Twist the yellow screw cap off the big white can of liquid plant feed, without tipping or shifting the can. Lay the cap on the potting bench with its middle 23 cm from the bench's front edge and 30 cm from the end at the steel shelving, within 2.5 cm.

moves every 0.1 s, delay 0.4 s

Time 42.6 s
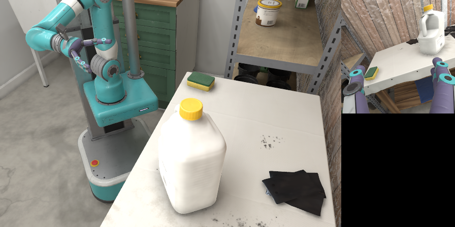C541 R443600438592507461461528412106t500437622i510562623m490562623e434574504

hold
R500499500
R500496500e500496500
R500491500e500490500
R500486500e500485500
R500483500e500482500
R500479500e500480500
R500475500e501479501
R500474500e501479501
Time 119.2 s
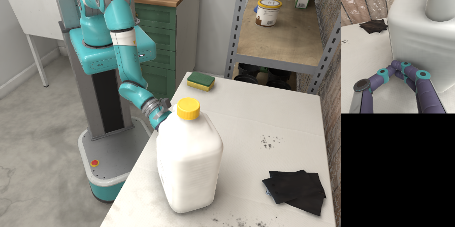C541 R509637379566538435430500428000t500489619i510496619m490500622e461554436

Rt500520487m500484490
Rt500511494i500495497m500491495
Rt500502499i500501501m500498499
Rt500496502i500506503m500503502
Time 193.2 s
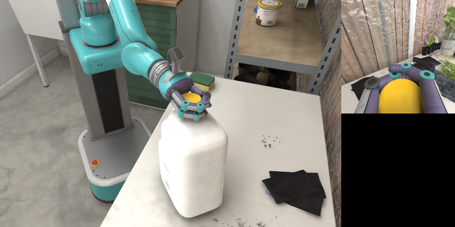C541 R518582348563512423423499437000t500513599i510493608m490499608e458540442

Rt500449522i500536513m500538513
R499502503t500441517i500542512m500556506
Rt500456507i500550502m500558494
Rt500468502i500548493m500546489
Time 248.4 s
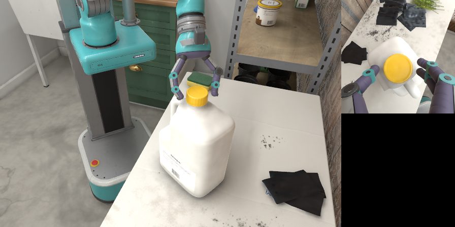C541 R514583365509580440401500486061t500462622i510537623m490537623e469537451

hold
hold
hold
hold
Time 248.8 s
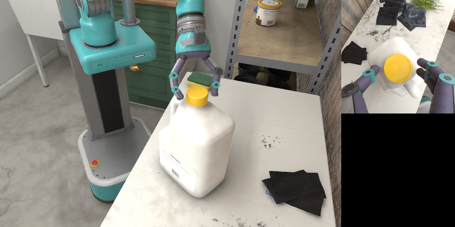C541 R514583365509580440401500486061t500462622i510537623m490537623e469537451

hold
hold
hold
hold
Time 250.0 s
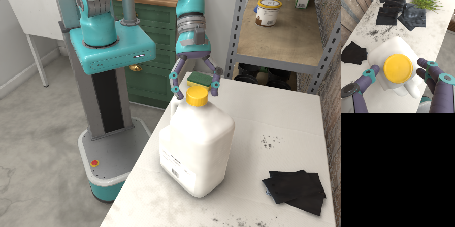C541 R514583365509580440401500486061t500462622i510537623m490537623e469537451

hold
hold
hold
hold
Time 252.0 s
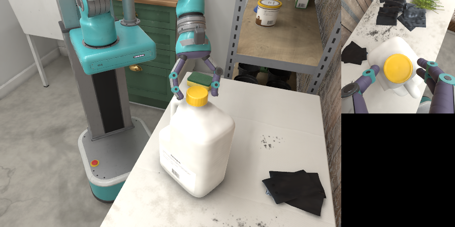C541 R514583365509580440401500486061t500462622i510537623m490537623e469537451

Rt500505500i500495500m500495500
Rt500505500i500495500m500495500
Rt500505500i500495500m500495500
Rt500505500i500495500m500495500
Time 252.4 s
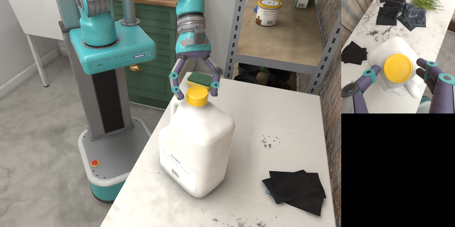C541 R514583365509580440401500486057t500464622i510535623m490536623e469537451

Rt500505500i500495500m500495500
Rt500499500i500499500m500495500
Rt500509498i500494499m500494499
Rt500521493i500485496m500485496
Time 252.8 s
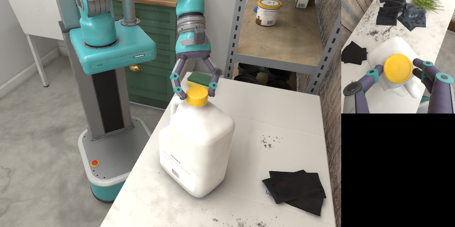C541 R514583365509580440401500486045t500470622i510529623m490529623e469537451

Rt500532488i500477493m500477493
Rt500531488i500476493m500477493
R499502499i500475492m500476492
R499504499
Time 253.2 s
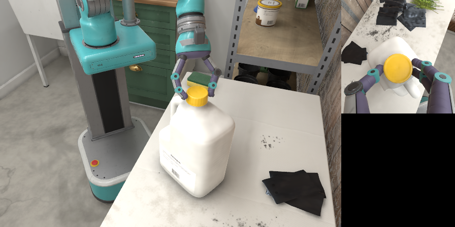C541 R514583365509580440401500486043t500470622i510528623m490527624e469537451

R500506498
R500508498t500530488
R500508498
hold
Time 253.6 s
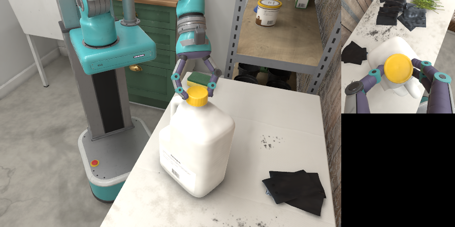C541 R514583365509580440401500486039t500473622i510527623m490526623e469537451

R500508498
hold
hold
hold
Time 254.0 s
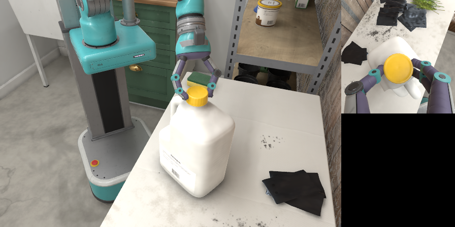C541 R514584365509579440401500486039t500473622i510527623m490526623e469537451

hold
hold
R500508498501498501500
R500508498501495501500
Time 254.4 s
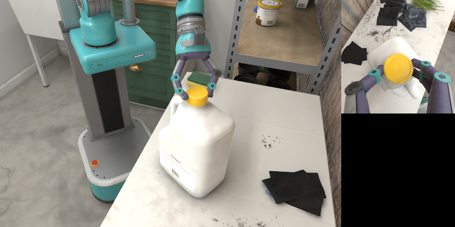C541 R514584365509579440401500486039t500473622i510527623m490526623e469537451

R499508498501493500500
R499508498501493500500
hold
hold
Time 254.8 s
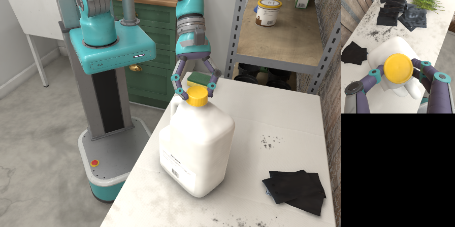C541 R514584365510579440401500484039t500473622i510527623m490526622e468536451

hold
Ri500477493m500478494
hold
hold
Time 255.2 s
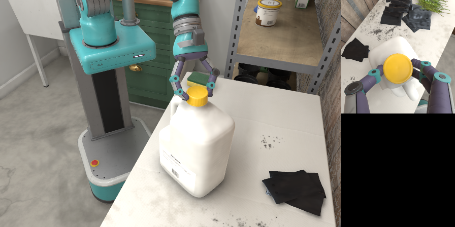C541 R514584365514579441403501478039t500472622i510526622m490525622e467535451

R500508499501498501500
R500508498501496501500
R500508498501494501500
R500508498501493501500
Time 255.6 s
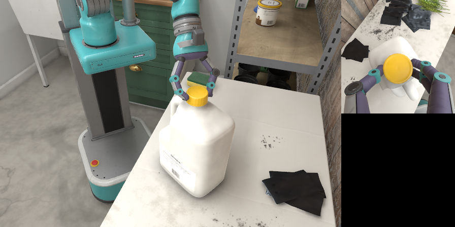C541 R514584365514579441402501478039t500472622i510526622m490525622e467535451

R500508498501494501500
R500507498501495501500
hold
hold
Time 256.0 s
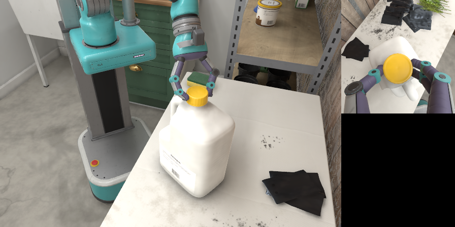C541 R514584365516579441403501475039t500472622i510526622m490525622e466535451

hold
hold
hold
Rt500531487m500480495
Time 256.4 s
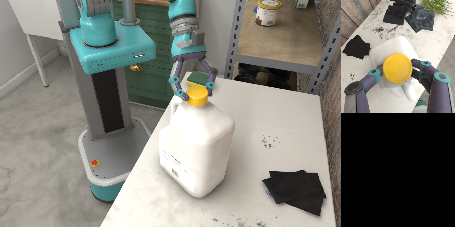C541 R514584365518580442404500472039t500472622i510526622m490525621e465534451

R500507498500495501500
R499508498500484501500
R498508498501471501500
R498508497501463501500
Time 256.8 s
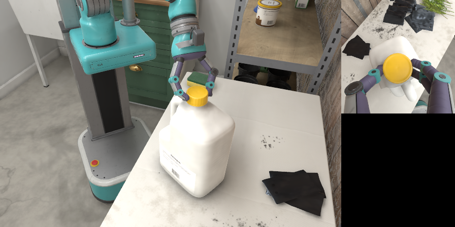C541 R514584365518580442404500472039t500472622i510526622m490525621e465534451

R499507496501461500500
R501506496500467500500t500532487i500476493m500482497
R504506496500477499500
R506506498500492500500
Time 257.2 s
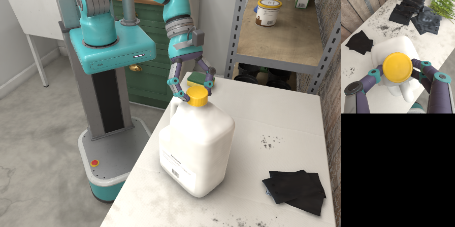C541 R513584365527580446411500455039t500472622i510526622m490524621e462533450

R506506501501503500500i500473492
R507506502501505499500
Rt500528488i500471491m500480495
hold
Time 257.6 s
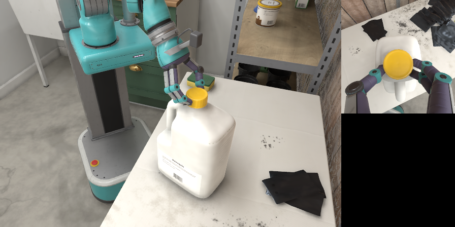C541 R512584364546580461436499423037t500474622i510528622m490524621e457535445

hold
hold
hold
hold
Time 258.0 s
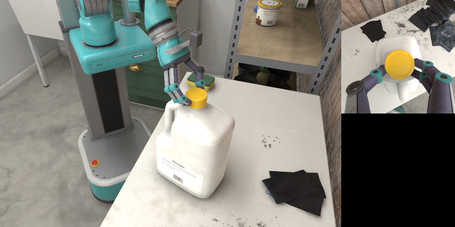C541 R512584365544579458432499427037t500476621i510530623m490526622e458534447

Ri500473492m500477494
R506507499502500499500t500521492i500479495m500483496
R506506500503503499500t500507498i500493499m500494499
R507504500503506499500t500499500i500501500m500500501
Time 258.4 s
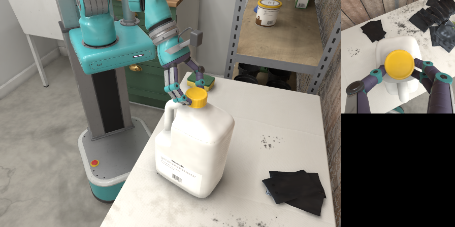C541 R512584365544579458432498426037t500476621i510530623m490526621e458534447

R507501501502505499500t500497500i500501500m500501500
R505499501t500496500i500501500m500501500
R504499501t500495500i500501500m500501500
Rt500486501i500508500m500508502
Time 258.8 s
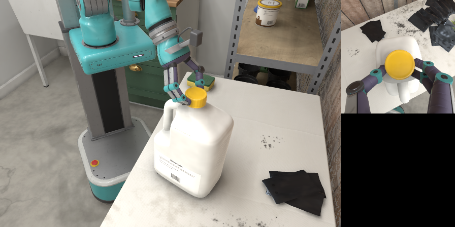C541 R512584365543579457431499428038t500476621i510531623m490527621e458534447

Rt500486501i500508500m500509502
Ri500506500m500506502
Rm500503501
R500500499m500500501
